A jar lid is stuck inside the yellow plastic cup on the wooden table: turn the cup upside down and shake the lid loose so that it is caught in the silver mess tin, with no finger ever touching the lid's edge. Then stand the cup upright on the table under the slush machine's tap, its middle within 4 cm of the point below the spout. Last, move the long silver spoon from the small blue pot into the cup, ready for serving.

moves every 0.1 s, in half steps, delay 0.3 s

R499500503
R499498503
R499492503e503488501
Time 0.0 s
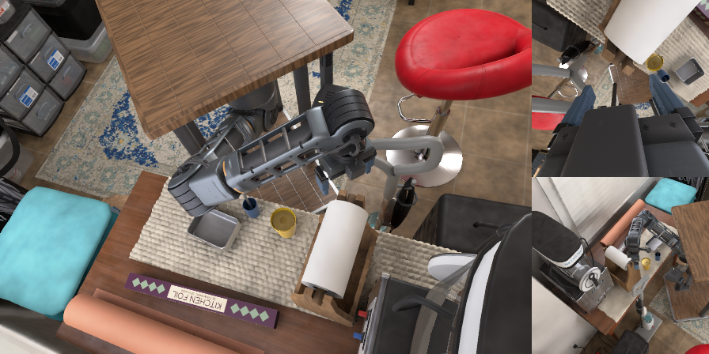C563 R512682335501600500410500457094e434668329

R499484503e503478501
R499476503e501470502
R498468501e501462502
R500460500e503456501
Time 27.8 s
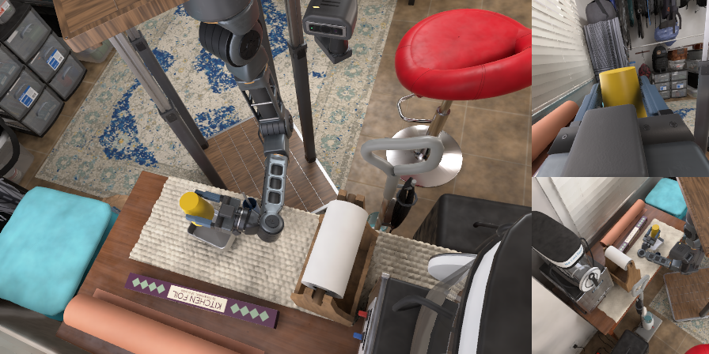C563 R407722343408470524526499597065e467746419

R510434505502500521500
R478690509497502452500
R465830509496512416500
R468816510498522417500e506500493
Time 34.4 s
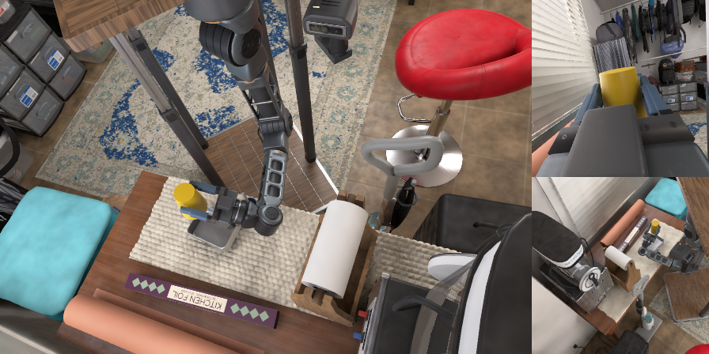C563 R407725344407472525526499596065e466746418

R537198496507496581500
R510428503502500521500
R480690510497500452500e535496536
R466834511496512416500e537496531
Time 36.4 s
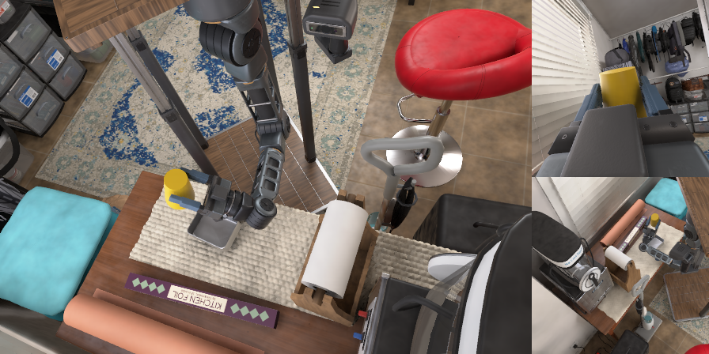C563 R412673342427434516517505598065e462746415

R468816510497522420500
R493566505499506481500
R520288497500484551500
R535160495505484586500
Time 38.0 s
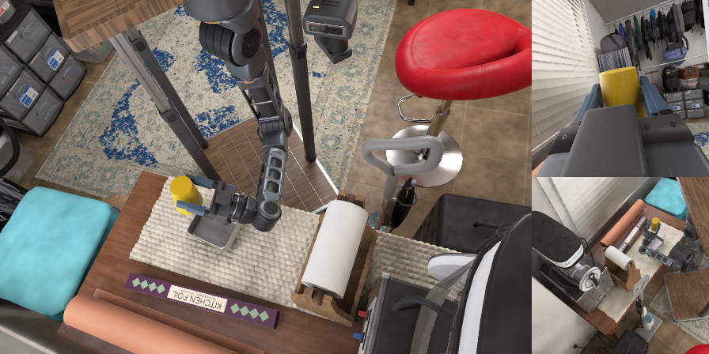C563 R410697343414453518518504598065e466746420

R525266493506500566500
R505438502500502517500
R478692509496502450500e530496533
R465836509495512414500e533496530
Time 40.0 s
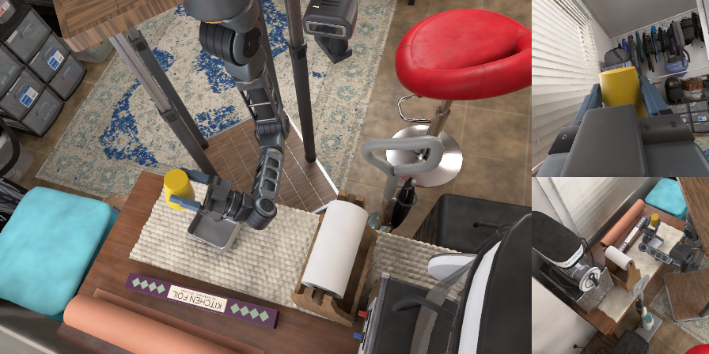C563 R412673341427434517517506598065e461746415

R466816511499522419500e506500493
R491566505499506481500e498500494
R520290497500484549500e498500505
R536164495503484585500e480502482
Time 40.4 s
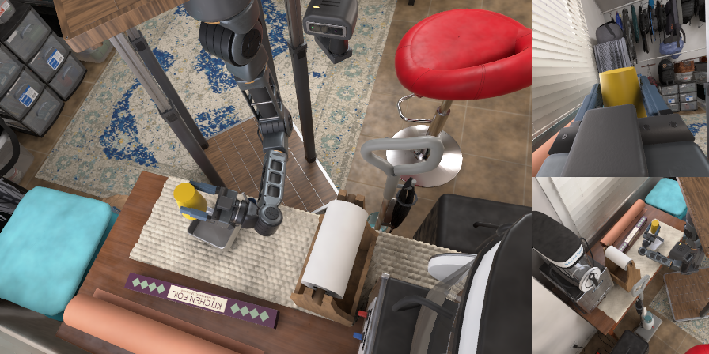C563 R406724344407472525526498596065e466746418

R537196496506494583500
R510432503503500520500
R480688510498502451500
R468832510496512416500
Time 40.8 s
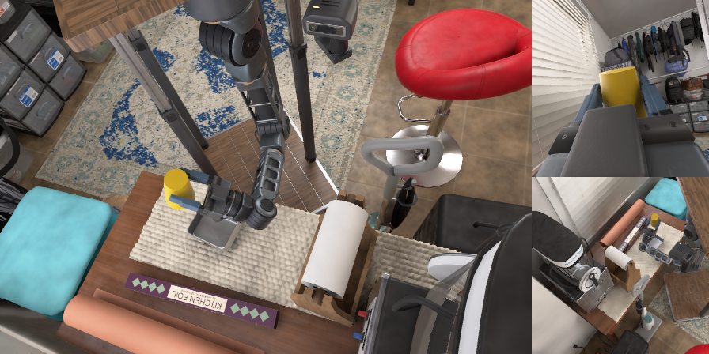C563 R412673341427434517517506598065e462746415

R468816510497522420500
R491564504499506481500e502500493
R520292497500484549500e504500505
R537158496503482587500e483502485
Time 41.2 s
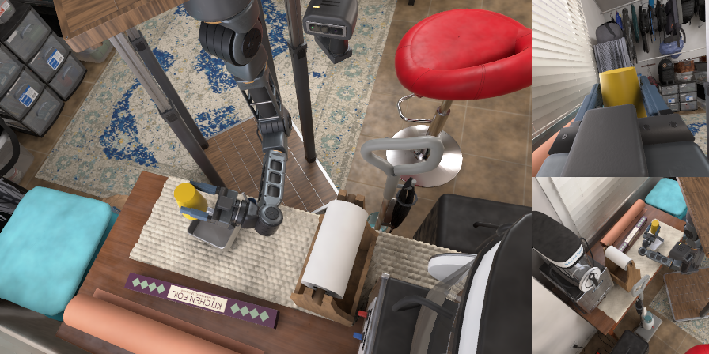C563 R407724344407472525526499596065e465746419

R540188498506494583500e461504455
R511430502503500520500
R479690508497502452500
R465834509496512416500
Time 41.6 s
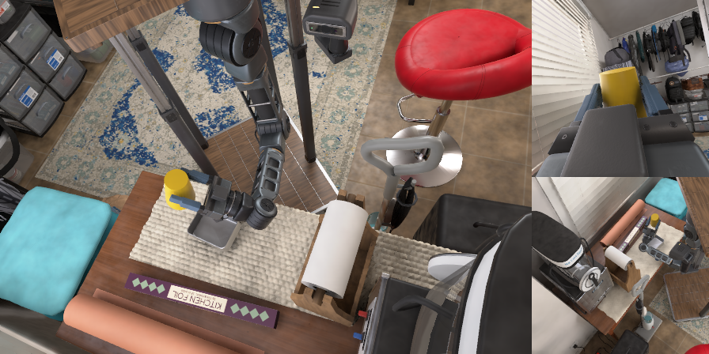C563 R412672342427434517517506598065e462746415

R466812511499522419500
R491564505501506480500e504500494
R520292497500486549500e506500504
R537158496503484587500
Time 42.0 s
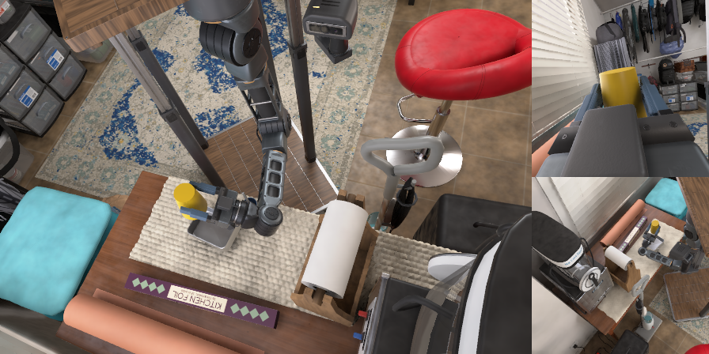C563 R406724344407472525526499597065e465746419

R540190498506494583500
R511428502502500523500
R479688508497502452500
R465832509496512416500e531496531
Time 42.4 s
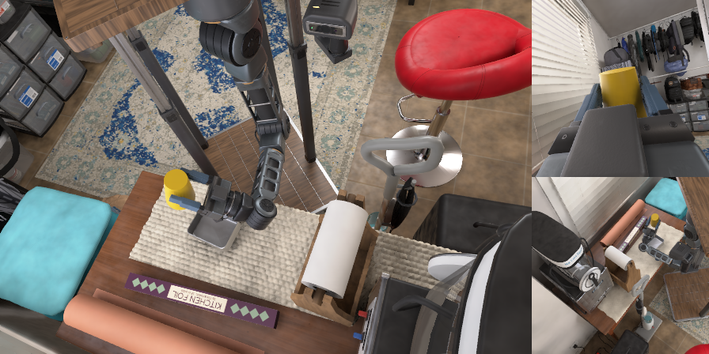C563 R412672342427434517518506598065e461746415

R468814512499520419500
R491568505499506481500
R519318499499484543500
R522302502499484548500
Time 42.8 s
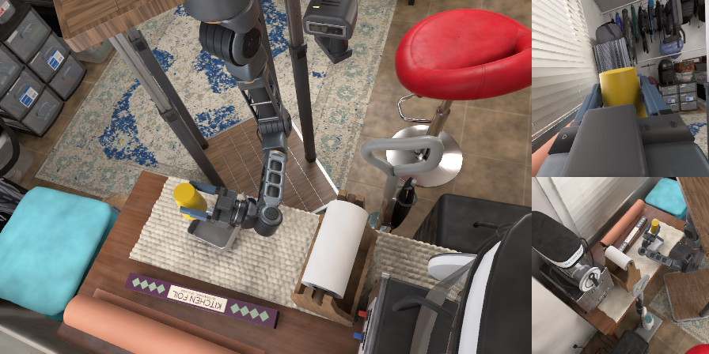C563 R407724344407472525526499596065e466746419

R512412504
R503482501
hold
R503478501501500508500
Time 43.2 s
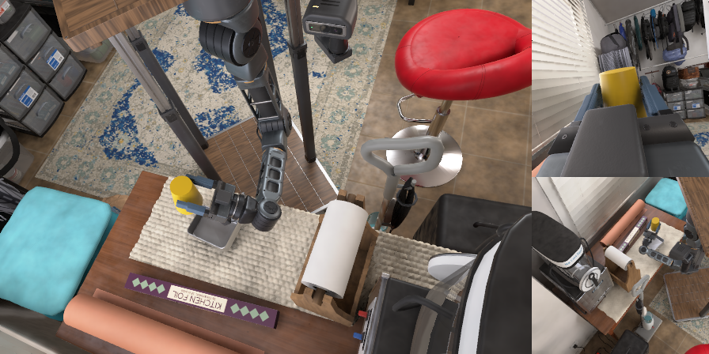C563 R410697343414452518519504598065e465745420

R515360494504500539500
R525280493506500560500
R505448502501500515500
R476692509496502450500e532498533
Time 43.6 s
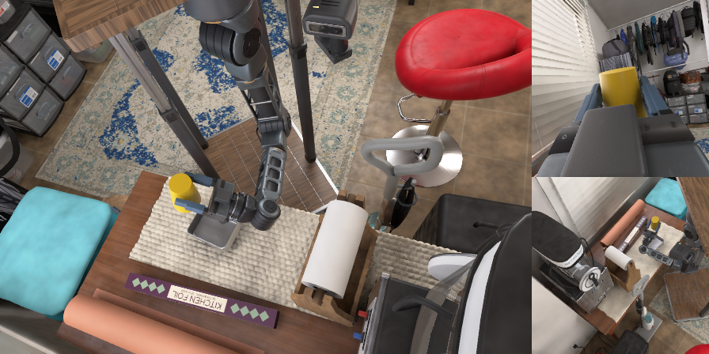C563 R411685342420442517518504598065e464746418

R463838510495512414500
R466824511496522416500
R493568505499506481500
R520292497500484549500
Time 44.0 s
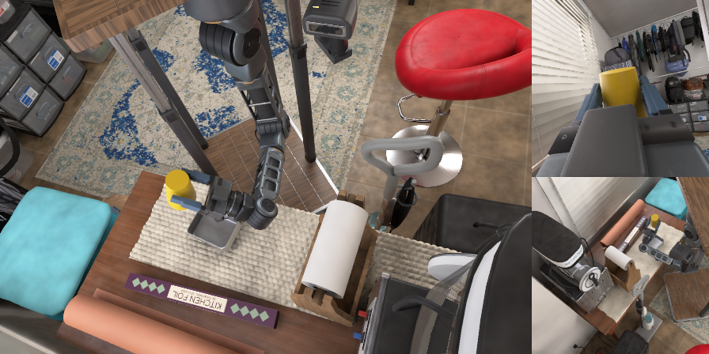C563 R408708343411460521522502598065e466746420

R536164495504484584500
R537196496507496581500
R510430503502500521500
R478688510497502452500e533496536
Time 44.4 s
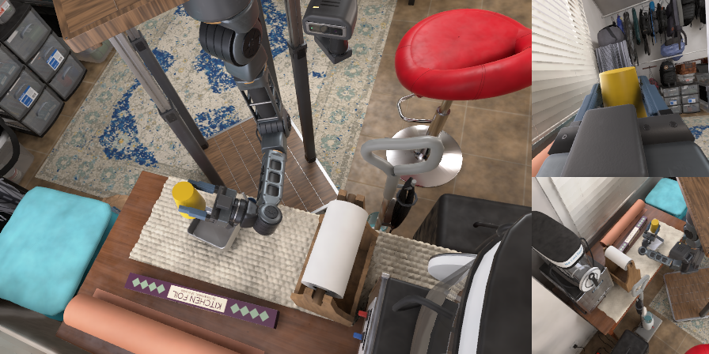C563 R410687342419445517518505598065e463746418

R466832511496512416500e536496531
R466818513497522420500
R491568505499506481500
R520290497500484549500
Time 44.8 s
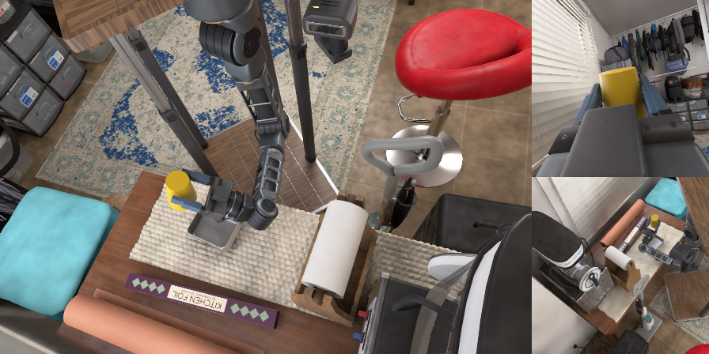C563 R408708343411460521522502598065e466746419

R536160495504482584500
R539192496508494583500
R511428502502500523500
R479686508497502452500e532498533
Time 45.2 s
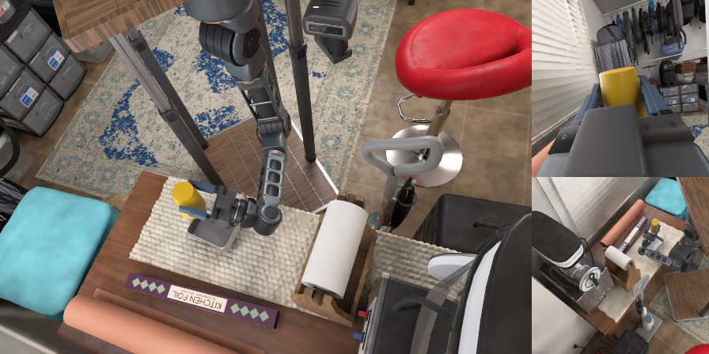C563 R410688342418445517518505598065e463746418

R465832509496512416500
R466820511498522417500
R491568505499506481500
R520288497500484551500
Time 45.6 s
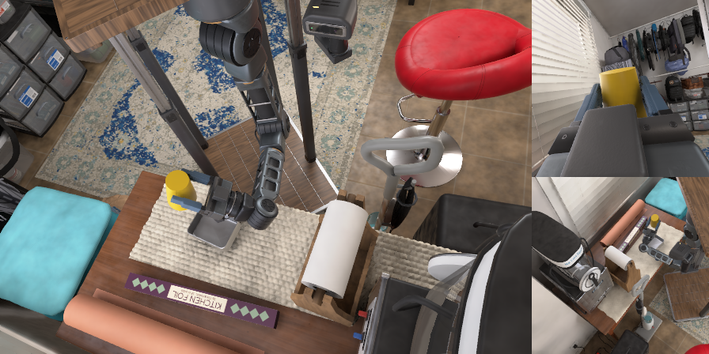C563 R408708343411460521521502598065e466746420

R536160495505484586500
R540192498506496583500
R512428504502500521500
R479690508497502452500e533496536
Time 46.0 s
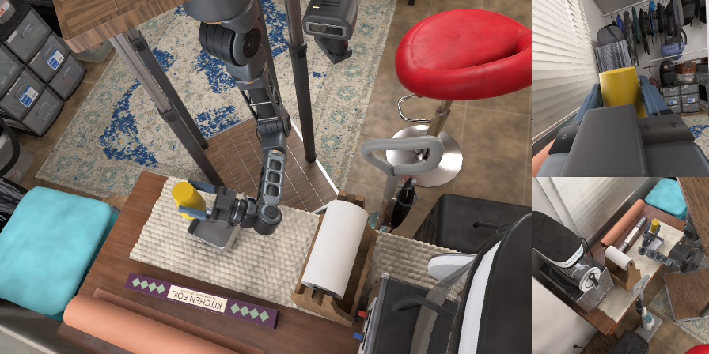C563 R410688342419445517518504598065e463746418

R465834509497512415500e535496529
R466820511498522417500
R491568505499506481500
R520290497500484549500
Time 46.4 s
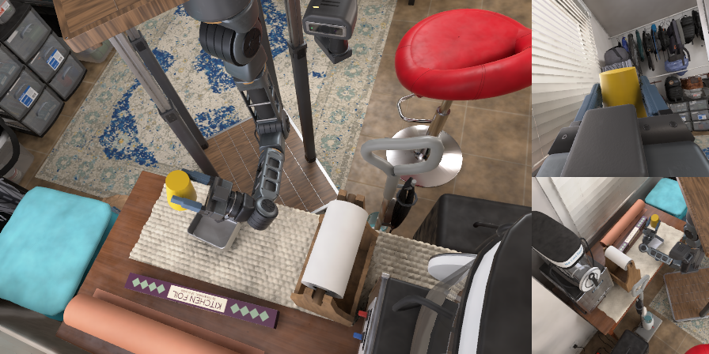C563 R408708343411460521522502598065e466746419

R536160495503482585500
R540192498506494583500
R512426504502500523500
R480688510497502452500e533496535
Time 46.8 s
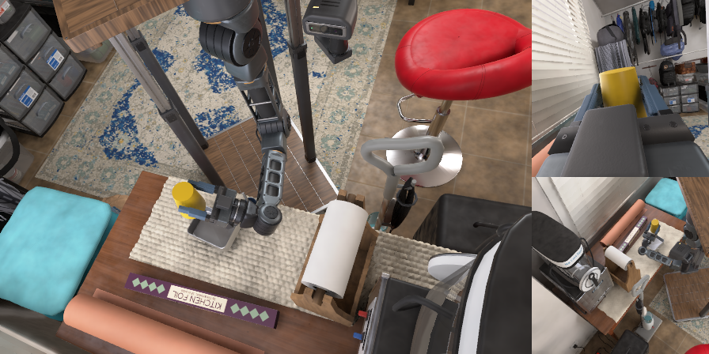C563 R410688342418445517518505598065e463746418

R465832509497512415500e532496528
R466820511498522417500e506500493
R491566505499506481500e498500494
R520288497500484551500e500500504
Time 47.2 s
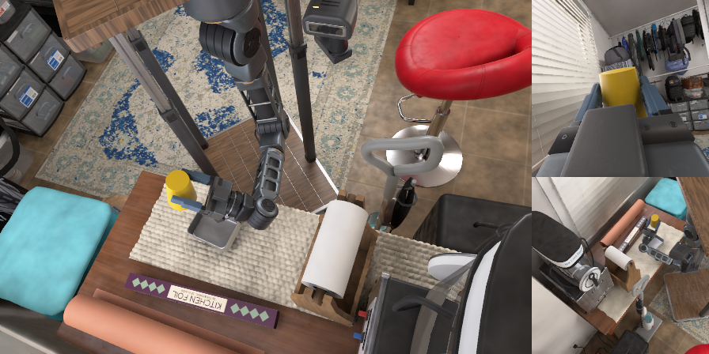C563 R408709343411460521522502598065e466746420

R536160495505484586500e480502482
R539190496506496583500
R511428502502500521500
R480686510497500452500
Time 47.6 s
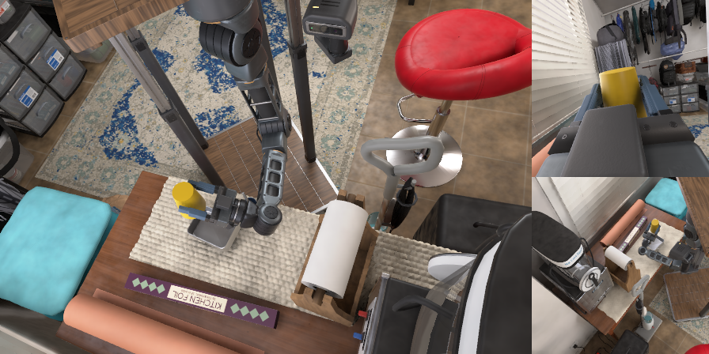C563 R410687342419445518518504598065e464746418

R466832511497512415500e532496533
R468814510499522419500
R491570505499506481500
R519314499498484546500
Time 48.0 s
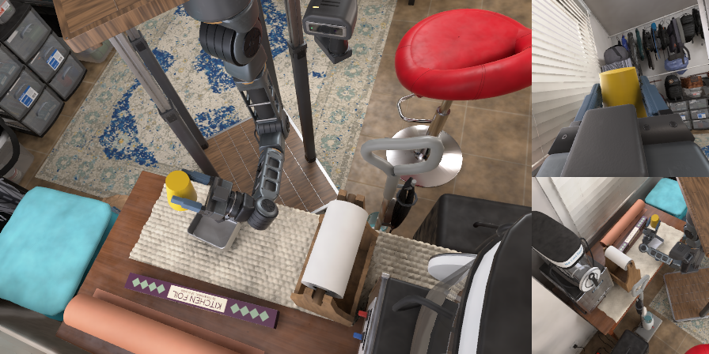C563 R408708343411460520521502598065e465746420

R522300502499484548500
R512410504502494523500
hold
R501496502
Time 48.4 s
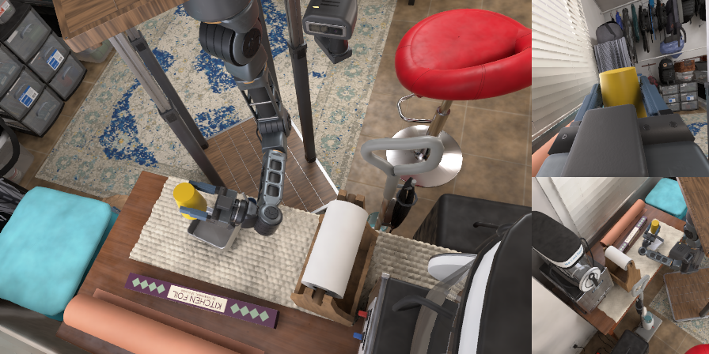C563 R409699343413454519519504598065e465746420

R503476501500500506500
R513360495502500540500
R523280493505500562500
R505450502501500515500
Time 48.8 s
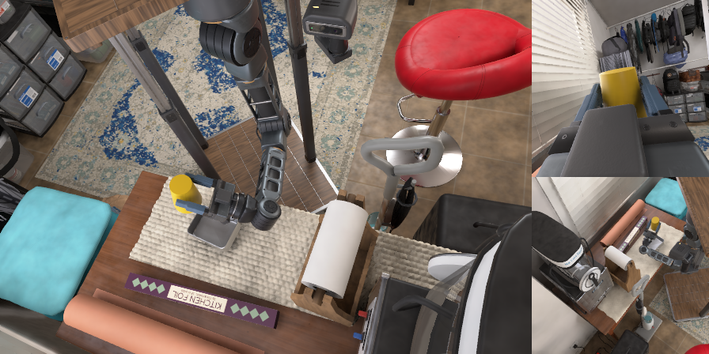C563 R410695343415450518518503598065e465746420

R478692509495502448500e530498533
R464834507495512414500e532498526
R466818511498522417500
R493568505499506481500
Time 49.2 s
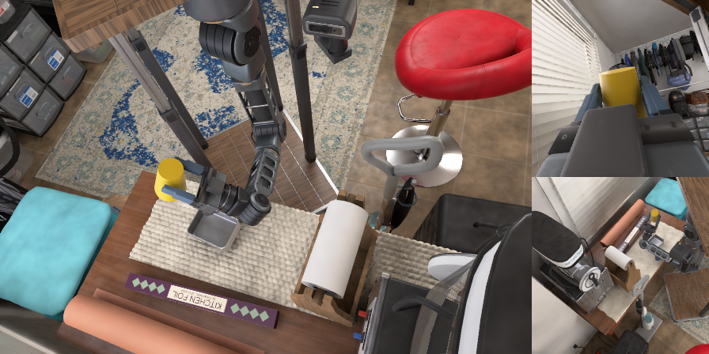C563 R410689342418445517518504598065e464746419

R522292496500484549500
R536160495503482585500
R538192498506494583500
R510434505503500520500
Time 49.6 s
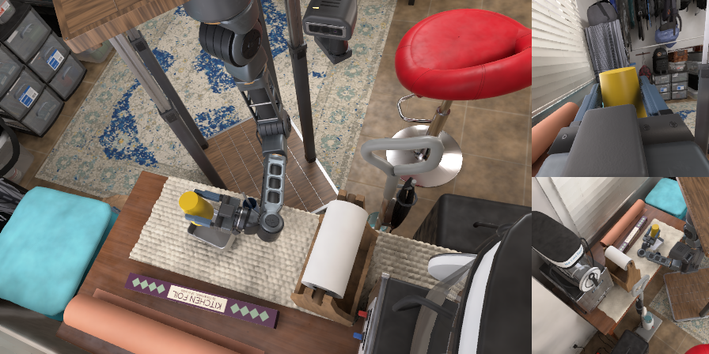C563 R408706342411459520521502598065e465746419

R478690509497502452500e531496535
R465834509495512414500e532496528
R468816510498522417500
R493566505499506481500
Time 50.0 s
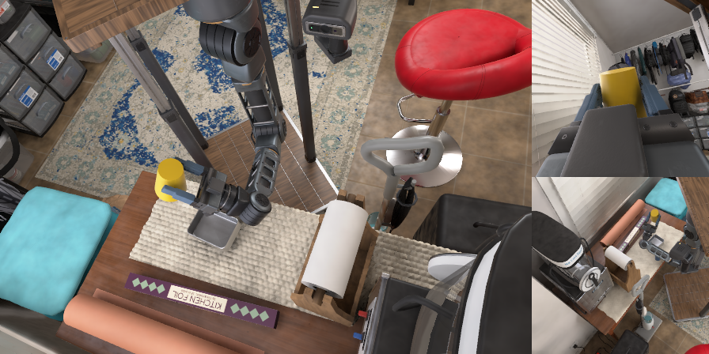C563 R410689342418445517518504598065e464746419

R520292497500484551500
R536160495505484586500
R538196498507496581500
R510430505502500521500
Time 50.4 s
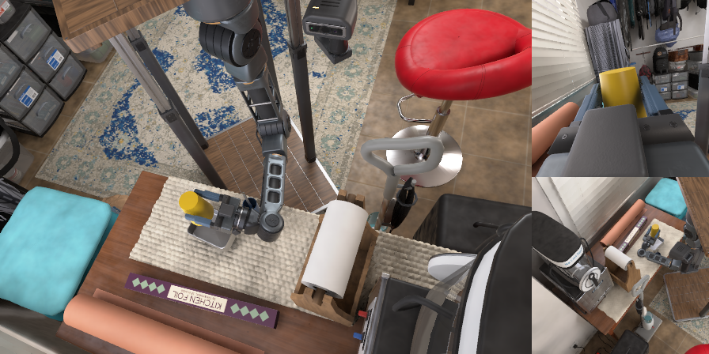C563 R408706343411458520521503598065e465746419

R480688510497500452500e531498535
R465834509496512416500e533498530
R466818511498522417500
R491568505499506481500
